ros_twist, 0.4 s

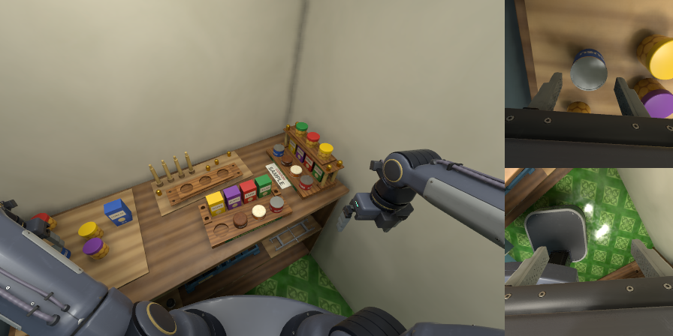R 310 -287 233, 0 0 -100, 0 -100 0, 110. L 296 658 87, 0 0 -100, 50 -87 0, 69. Base. Head 1 46. Camera 52 2 726, 69 1 -73, 1 -100 0

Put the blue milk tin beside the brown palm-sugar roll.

right_twist: {linear: {x: 0.000, y: 0.000, z: 0.000}, angular: {x: 0.00, y: 0.00, z: 0.00}}
right_gripper: {position: 0.110}
left_twist: {linear: {x: 0.001, y: 0.001, z: -0.041}, angular: {x: 0.00, y: 0.00, z: 0.00}}
left_gripper: {position: 0.069}
cmd_vel: {linear: {x: 0.000, y: 0.000}, angular: {z: 0.000}}
head: {pan: 0.00, tilt: 0.00}
